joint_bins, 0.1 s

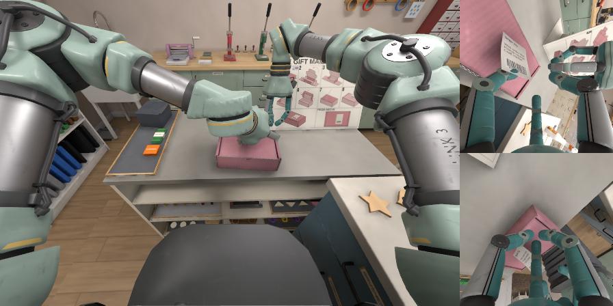R joints 112 14 -115 51 -100 127 -23, 577 -157 986, -25 -2 -97, -95 -18 25, 10, tips 0 -13 147, 11 7 147, -11 6 146. L joints 117 12 -104 122 -145 73 98, 492 -98 1008, 64 -42 -65, 73 5 68, 55, tips 0 32 147, 37 -21 149, -28 -16 146. Torso joints 261. Base. Head 0 45. Camera 109 -1 1298, 70 0 -71, 0 -100 0

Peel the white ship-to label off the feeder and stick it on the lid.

128 128 128 128 128 128 128 19 128 128 128 128 128 128 128 128 128 128 128 128 128 128 128 128 93 128 128 128 127 129 127 128 128 128 128 128 128 128 128 128
